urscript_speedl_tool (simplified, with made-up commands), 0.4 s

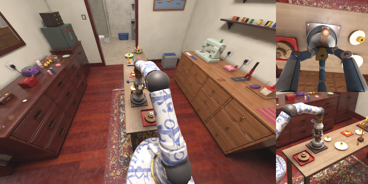R 6 571 596, 0 100 0, 29 0 96, 26, tips 0 -20 146, 19 10 146, -18 11 146. Base. Head -1 46. Camera 1508, 0 70 71, 100 0 0

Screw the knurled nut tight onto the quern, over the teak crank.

speedl(in_tool([0.000, -0.001, 0.001, -0.01, 0.00, 2.10]), a=5)
rq_move(234)
set_thumb([0.000, 0.000, 0.000])
set_index([0.000, 0.002, 0.000])
set_middle([0.000, 0.000, 0.000])
set_base([0.000, 0.000, 0.000])
set_head([0.00, 0.00])
